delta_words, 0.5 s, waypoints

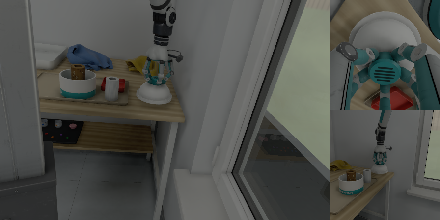R 13 339 955, 1 100 0, -100 1 4, 40, tips 0 -29 146, 27 -9 146, 16 22 146, -17 23 146, -28 -9 146. Base. Camera 454, 7 44 89, 99 -15 0

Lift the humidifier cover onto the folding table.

R down 39 away 1 tipaway 0 close 15t500525487i468507480m481472479r519472480l533508479 B500500500
